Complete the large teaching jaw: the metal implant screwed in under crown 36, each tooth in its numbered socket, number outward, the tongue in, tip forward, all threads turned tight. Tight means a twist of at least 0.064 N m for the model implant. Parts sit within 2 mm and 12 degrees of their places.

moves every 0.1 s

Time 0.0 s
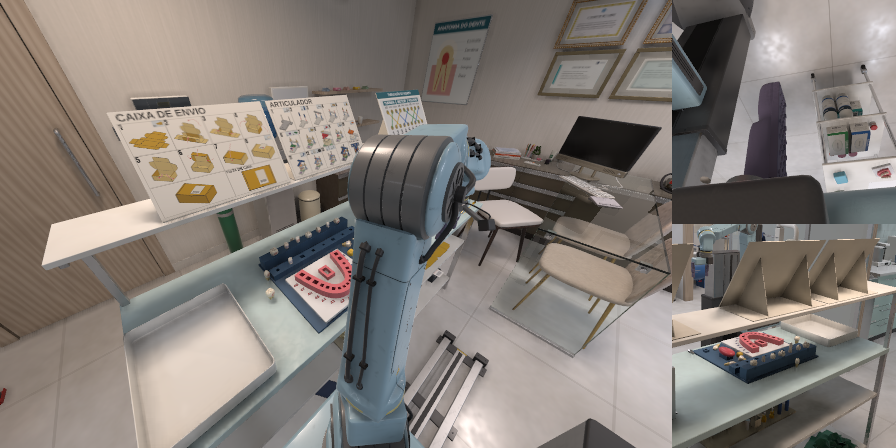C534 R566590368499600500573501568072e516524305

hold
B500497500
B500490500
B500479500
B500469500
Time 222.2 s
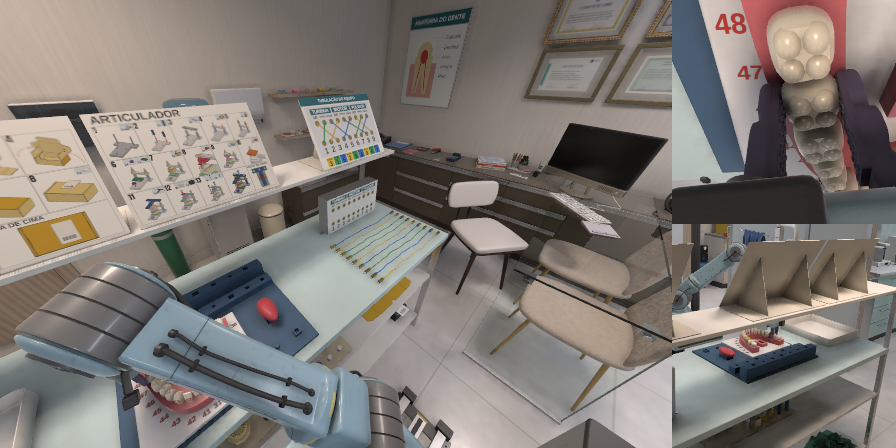C534 R379660312502600503558496582028e435556288

R500500500500500500500
hold
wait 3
R500500500500500500510
R500500500500500500504
R500500500500500500507
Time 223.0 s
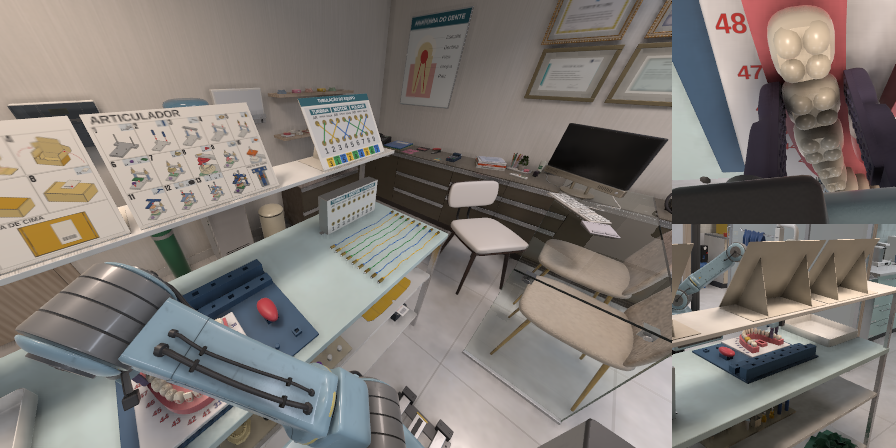C534 R380660312502600503557496582032e435556288

R499500499
R499497499
R500490499
R504483503500501500503
R512477508
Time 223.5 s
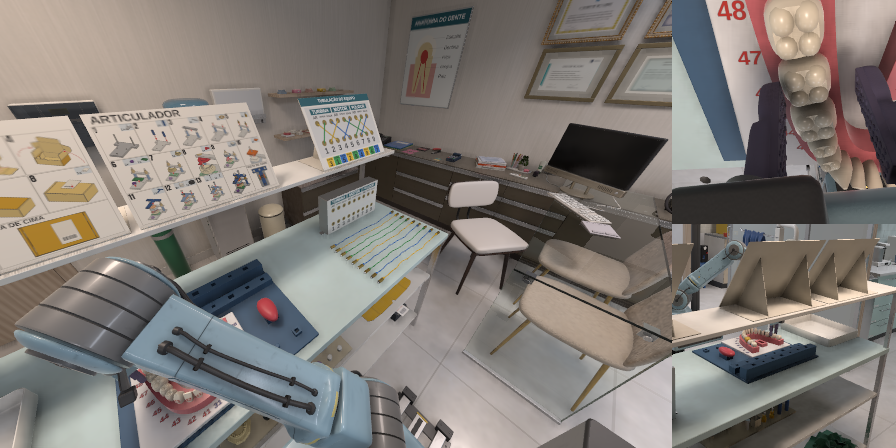C534 R381655313502600503558496581038e437553287

R522479516500502500505
R532486523499504500500
R538495527499504500506
R541499529499504501500
R541501528499505501506
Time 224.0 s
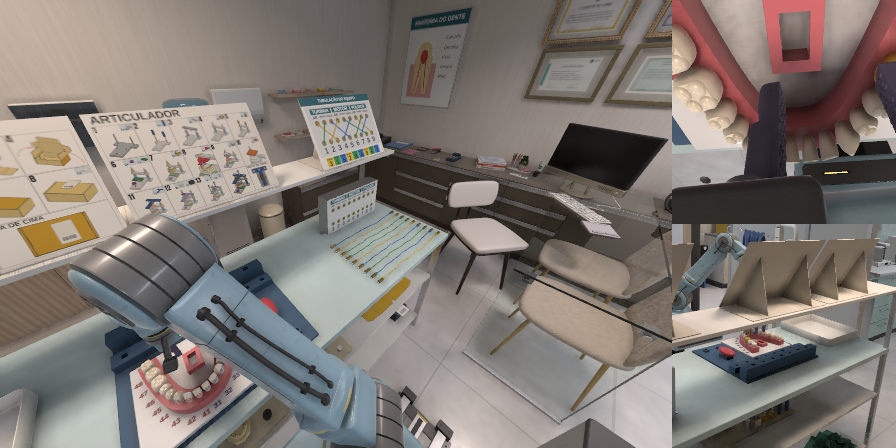C534 R400650326501600502564498577051e449544294

R541502529499505500500
R541503529500504500506
R541503529500504500500
R541502529499504500506
R542503530499505500500
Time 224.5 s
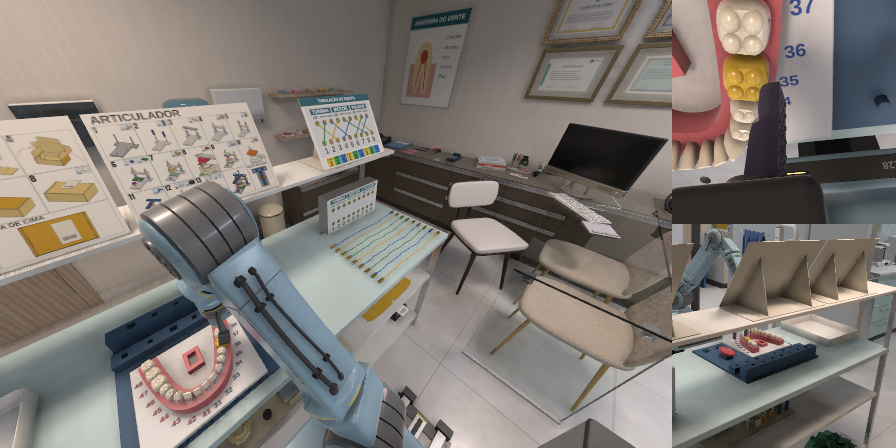C534 R422651342501600500570500572066e459539304

R539504527500505500505
R535505524500504500500
R528506519499503500500
R519508514
R510507507500501500500
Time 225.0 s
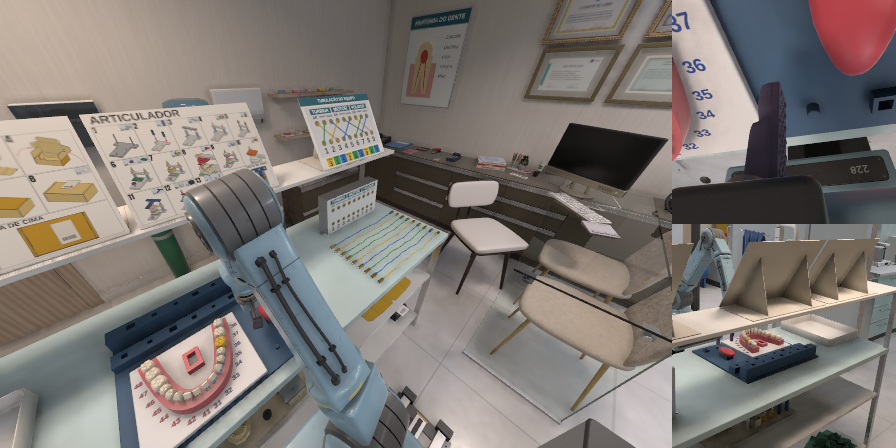C534 R437655352500600499574501567071e465538313

hold
hold
R500500500
hold
R499502502
R497504506
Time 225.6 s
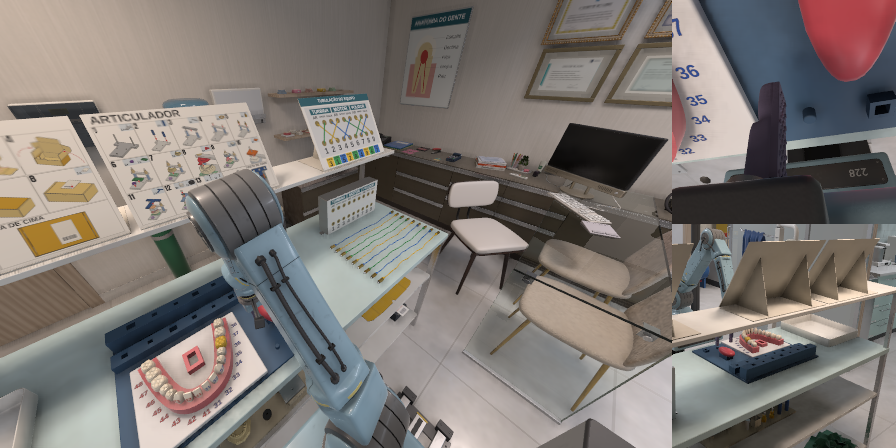C534 R438656354500600499574500567071e465538315

R495507512501499500491
R494510517
R493513518501499500489
R495515514
R497514508
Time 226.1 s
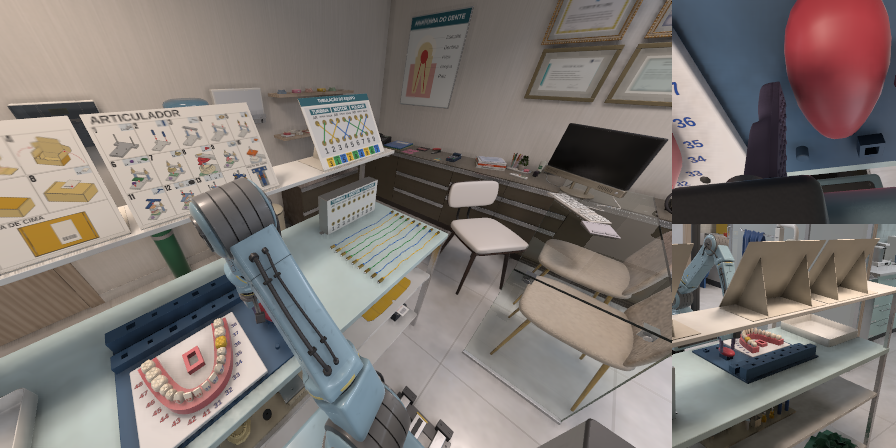C534 R435662361500600501573500568059e460544321

R499512504e492508505
R500509501501500500495
R501504501
hold
hold
